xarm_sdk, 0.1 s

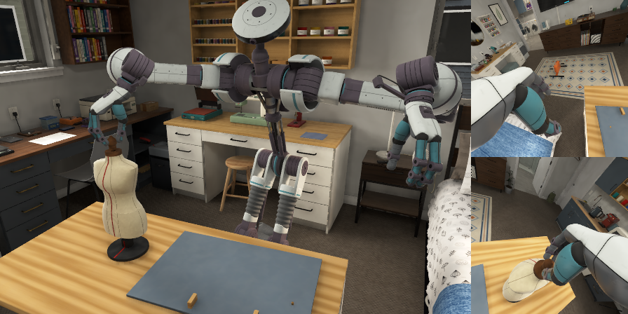R 759 -142 432, 1 2 -100, 86 -51 -1, 22, tips 22 35 153, 34 76 155, 8 78 154. L 503 688 430, 16 -17 -97, -73 -69 -1, 76, tips 21 -10 154, 30 -106 155, 6 -106 155. Camera 1344 821 754, -74 -57 -35, -60 80 -2
right.set_servo_cartesian([758.8, -141.5, 432.2, -179.6, -1.3, 59.3])
right.set_gripper_position(156)
right.move_thumb(21.5, 34.8, 153.1)
right.move_index(34.3, 75.9, 154.6)
right.move_middle(8.5, 78.2, 154.1)
left.set_servo_cartesian([502.7, 688.0, 430.4, -179.7, -13.5, -46.6])
left.set_gripper_position(541)
left.move_thumb(21.1, -9.7, 153.6)
left.move_index(29.7, -105.9, 154.8)
left.move_middle(5.6, -105.9, 155.1)

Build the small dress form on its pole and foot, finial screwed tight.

right.set_servo_cartesian([759.0, -141.3, 431.3, -180.1, -0.3, 31.8])
right.set_gripper_position(51)
right.move_thumb(24.0, 49.6, 149.1)
right.move_index(33.1, 68.8, 153.0)
right.move_middle(8.3, 72.2, 152.1)
left.set_servo_cartesian([502.8, 688.3, 430.3, -179.7, -13.6, -46.6])
left.set_gripper_position(544)
left.move_thumb(21.2, -9.9, 153.6)
left.move_index(29.9, -105.7, 154.8)
left.move_middle(5.6, -106.1, 155.1)
